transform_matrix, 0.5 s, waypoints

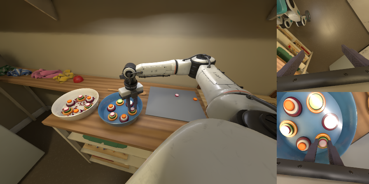R 453 -305 893, 0 0 -100, -21 -98 0, 31. L 304 447 1235, 0 0 -100, 0 100 0, 128. Base. Head -43 38. Camera 133 -59 1338, 58 -54 -61, -68 -73 0
right matrix: 0.977 -0.214 -0.004 0.453 -0.214 -0.977 0.002 -0.305 -0.004 -0.001 -1.000 0.893; gripper: 0.031
left matrix: -1.000 -0.001 0.001 0.304 -0.001 1.000 0.000 0.447 -0.001 0.000 -1.000 1.235; gripper: 0.128
base: 0.000 0.000 0.000
head: -0.752 0.660

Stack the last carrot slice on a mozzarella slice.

right matrix: 0.979 -0.204 0.002 0.450 -0.204 -0.979 0.005 -0.309 0.001 -0.005 -1.000 0.918
left matrix: -1.000 -0.002 0.001 0.304 -0.002 1.000 0.000 0.447 -0.001 0.000 -1.000 1.235
head: -0.750 0.660
